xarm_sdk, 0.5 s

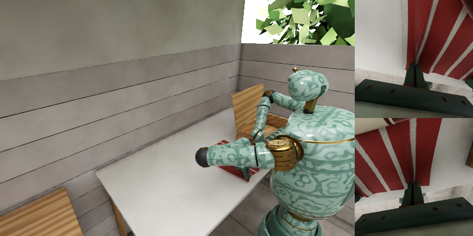R 266 -67 16, -26 -1 -96, -1 -100 1, 3. L 271 96 15, -26 1 -97, 0 -100 -1, 3. Base. Camera -126 902 827, 71 -55 -44, -64 -77 -5
right.set_servo_cartesian([265.8, -67.2, 15.5, 179.4, 15.2, -0.6])
right.set_gripper_position(21)
left.set_servo_cartesian([270.7, 95.9, 15.3, -179.6, 14.8, 0.2])
left.set_gripper_position(21)
base.move(0.0, 0.0, 0.0)

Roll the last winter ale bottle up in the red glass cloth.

right.set_servo_cartesian([290.6, -67.1, 47.3, 179.4, 14.3, -0.6])
right.set_gripper_position(39)
left.set_servo_cartesian([294.4, 95.7, 48.0, -180.0, 13.9, 0.1])
left.set_gripper_position(43)
